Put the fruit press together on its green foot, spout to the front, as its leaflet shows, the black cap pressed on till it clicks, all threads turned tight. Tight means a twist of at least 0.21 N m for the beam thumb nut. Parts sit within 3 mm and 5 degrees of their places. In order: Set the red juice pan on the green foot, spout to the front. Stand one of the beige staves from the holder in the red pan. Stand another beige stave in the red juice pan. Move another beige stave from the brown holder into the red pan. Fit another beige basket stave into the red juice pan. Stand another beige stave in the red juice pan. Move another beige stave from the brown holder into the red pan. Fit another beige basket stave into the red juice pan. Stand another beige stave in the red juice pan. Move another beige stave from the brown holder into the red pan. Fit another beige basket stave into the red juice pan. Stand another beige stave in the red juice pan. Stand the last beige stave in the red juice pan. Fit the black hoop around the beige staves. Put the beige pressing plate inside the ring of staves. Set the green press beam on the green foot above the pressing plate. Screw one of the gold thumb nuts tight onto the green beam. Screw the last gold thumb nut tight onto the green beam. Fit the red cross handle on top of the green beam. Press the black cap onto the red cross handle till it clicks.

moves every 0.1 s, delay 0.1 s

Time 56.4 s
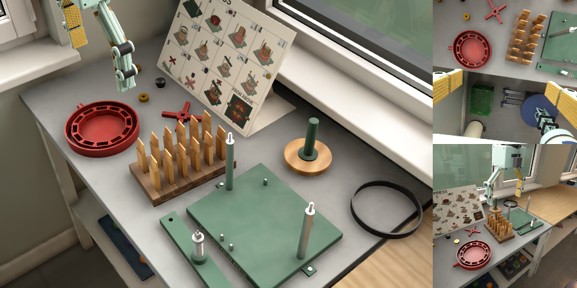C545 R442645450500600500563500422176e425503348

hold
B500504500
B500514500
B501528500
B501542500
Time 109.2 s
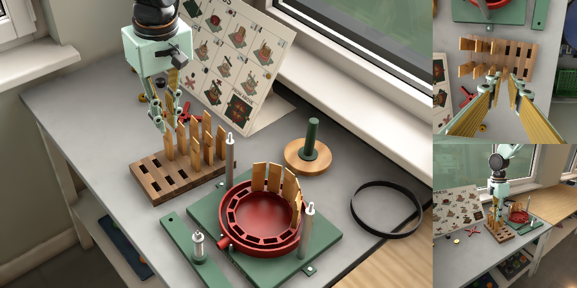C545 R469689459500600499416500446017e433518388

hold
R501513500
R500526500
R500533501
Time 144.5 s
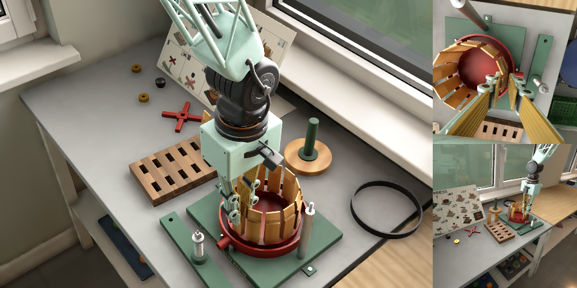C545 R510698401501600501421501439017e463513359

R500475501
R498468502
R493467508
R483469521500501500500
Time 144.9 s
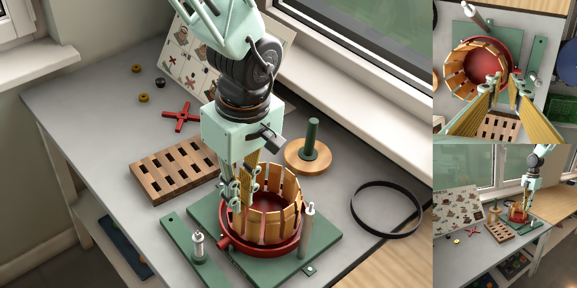C545 R510689401500600500421501439017e459508356

R474474535500502500500
R469478545499502500500
R471484552499502501500
R478492558500503501500
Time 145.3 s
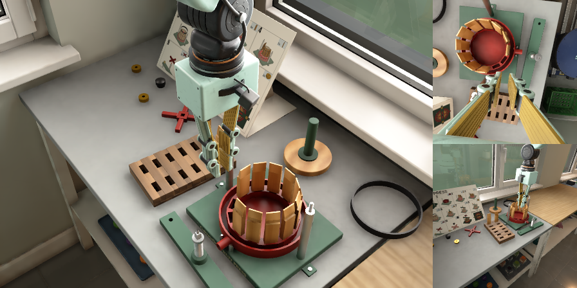C545 R500677414501600500419501441017e447503358

R489502561501503501500
R502511562501502502500
R512519560502502502500
R517525553502502501500
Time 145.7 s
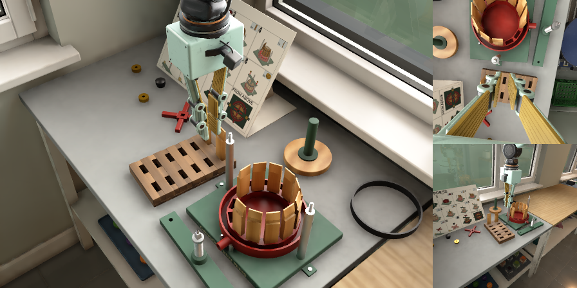C545 R495677443500600498417499444017e444510372

R516526542502502500500
R512525528
R507520514
R503510505
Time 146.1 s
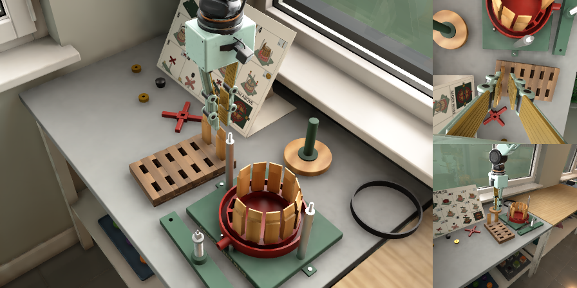C545 R500687459499600497416498446017e450525386

R502504501503500499500
hold
hold
R500514500
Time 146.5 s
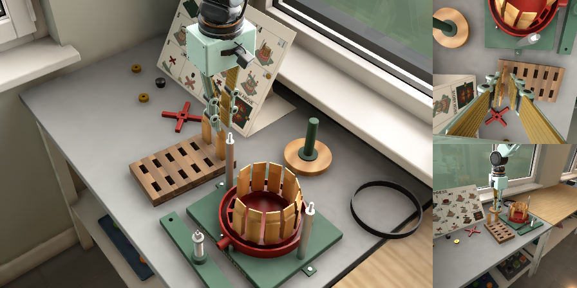C545 R501689459500600500416499446017e451527387

R500527500
R500533500
R500527500
R500517500
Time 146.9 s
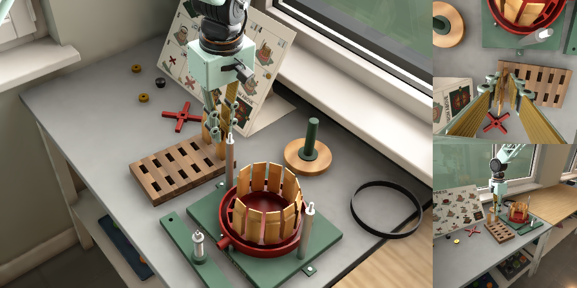C545 R501699459499600500416499446017e453531390

R501507500500500499483
R500500499
hold
hold
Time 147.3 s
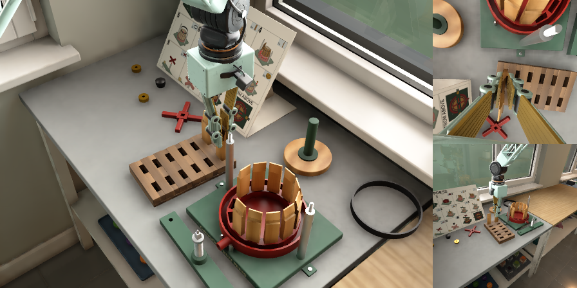C545 R501702459500600500416500446010e454534391

R500498500
R500488500
R499473499
R498457496500501501500
R496448492500502501500
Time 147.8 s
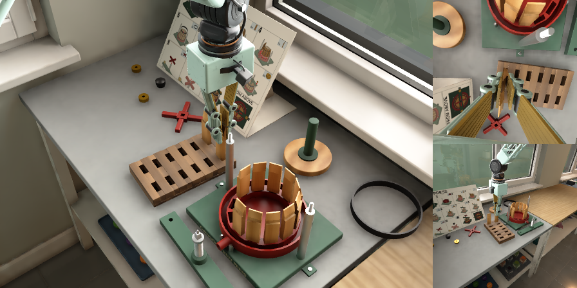C545 R501697459501600500416500446010e452530389

R490455482500504501500
R484468470499507501500
R481485456499510501500
R481495445499513501500
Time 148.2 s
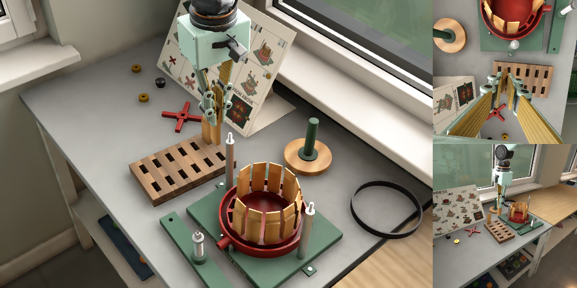C545 R497679452501600501412501452010e446516378

R493500439499515501500
R509500438498515501500
R524503443497514502500
R531507451497513502500
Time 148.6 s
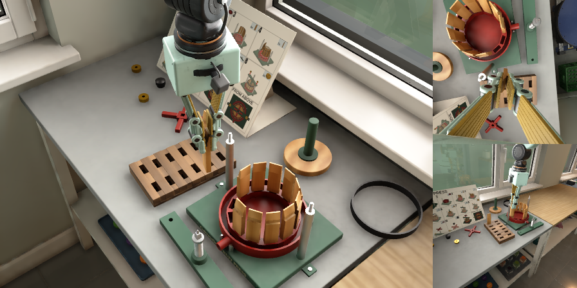C545 R494677427501600503404502471010e444505364

R528520464497510501500
R520531477498506500500
R511534489498503498500
R505528495499501498500
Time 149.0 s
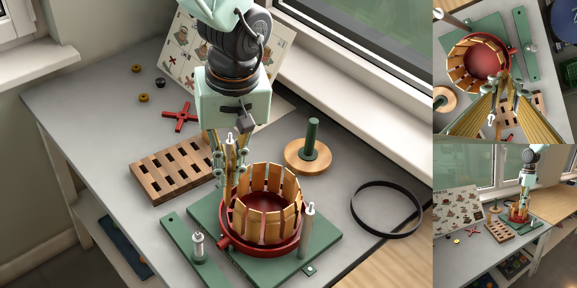C545 R505685411498600501401498485010e455507359

R501515499
R501505501
hold
R500501500
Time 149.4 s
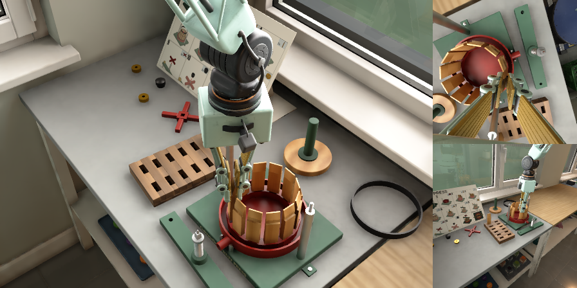C545 R507692410500600500401500486010e458511362

hold
R500501500
R501502500500500499500
R500508499
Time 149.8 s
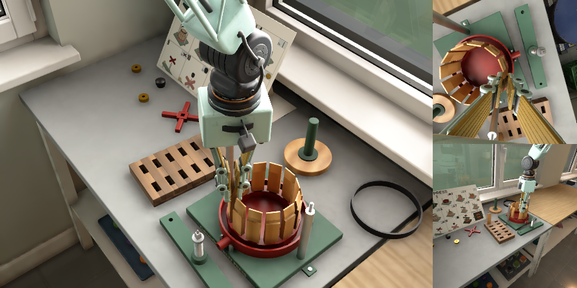C545 R507693410500600500401500486010e458511362

R500513499
R500515500
R500512500
R500507500
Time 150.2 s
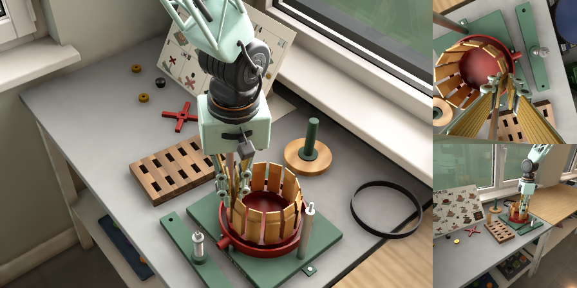C545 R507697409501600500401501486010e460514364

hold
hold
R500500500
hold
